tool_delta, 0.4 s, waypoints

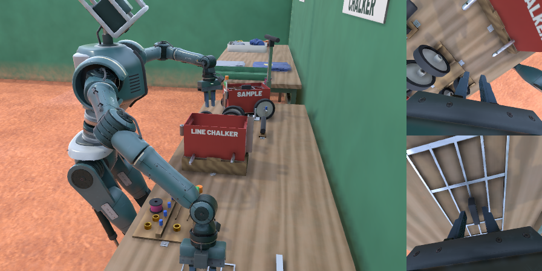R 0 690 655, -2 97 -25, 99 -2 -15, 36. L 36 517 1654, 5 100 -9, -87 0 -50, 24. Base. Camera 1459, 0 38 92, 100 0 0

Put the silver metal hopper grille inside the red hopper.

R502500508 L500500500 B500500500
